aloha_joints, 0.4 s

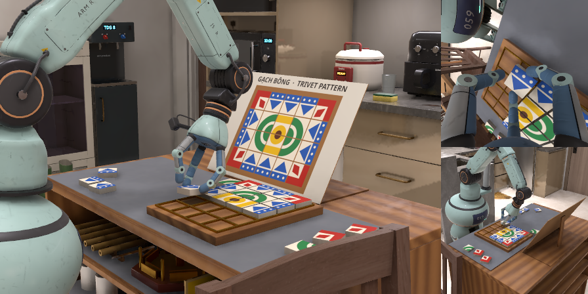R joints 1 33 107 -6 64 4, 339 -30 70, -52 -8 -85, 86 -5 -51, 46, tips 0 -27 145, 30 14 146, -30 14 146. Torso joints 286. Base. Camera -385 -1038 418, 61 76 -21, 78 -63 0
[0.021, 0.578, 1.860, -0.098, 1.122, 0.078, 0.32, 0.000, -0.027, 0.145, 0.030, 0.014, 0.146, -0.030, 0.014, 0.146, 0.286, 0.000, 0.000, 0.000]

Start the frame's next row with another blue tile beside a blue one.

[0.012, 0.618, 1.839, -0.103, 1.113, 0.094, 0.22, 0.000, -0.027, 0.145, 0.021, 0.012, 0.144, -0.021, 0.012, 0.144, 0.286, 0.000, 0.000, 0.000]
